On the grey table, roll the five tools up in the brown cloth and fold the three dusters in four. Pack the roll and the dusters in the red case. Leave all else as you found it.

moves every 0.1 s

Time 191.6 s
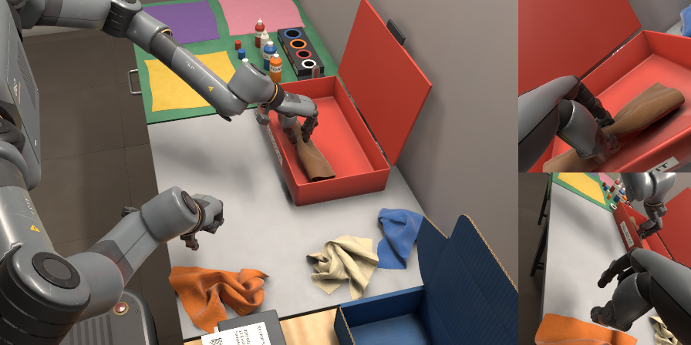C545 R474717424500600501535499594018t517523623i526570625m506544575r487540567e447621329 L531726509514599503404514475010t516479624i523453624m506451625r487446620e422662542

L493501499498500509500
L494501498498501508500t502482496
L495501498499500507500
L496501499499500505500
L497500499499500503500
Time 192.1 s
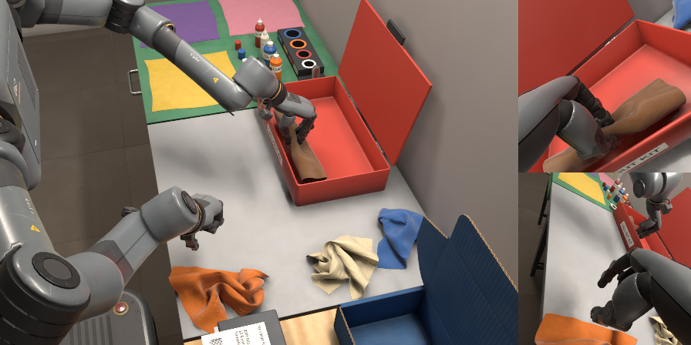C545 R474717424500600501535499594018t517523623i526570625m506544575r487540567e447621329 L528727508501600500403501475010t515479624i523453624m506451626r487446620e424660542

hold
L500500500500500501500
hold
hold
hold
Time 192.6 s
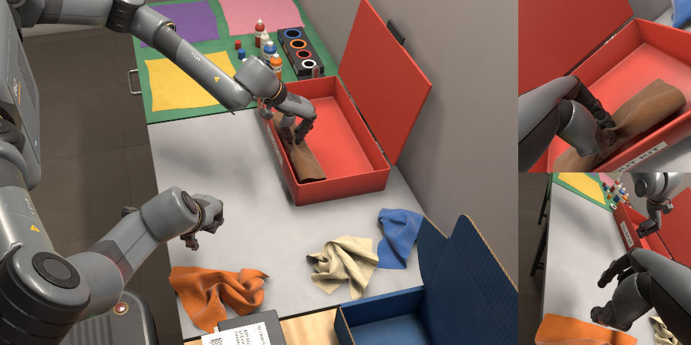C545 R474717424500600501535499594018t517523623i526570625m506544575r487540567e447621329 L528727508500600500403500475001t516472623i523456623m506454624r487446620e424659542

hold
hold
hold
hold
L500501500
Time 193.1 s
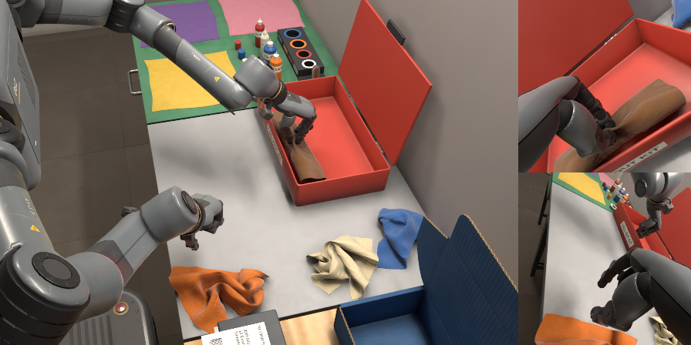C545 R474717424500600501535499594018t517523623i526570625m506544575r487540567e447621329 L528727508500600500403500475000t516472623i523456623m506454624r487446620e424659542

L500503500
L499504500
L499503500
L500503500
L500500500
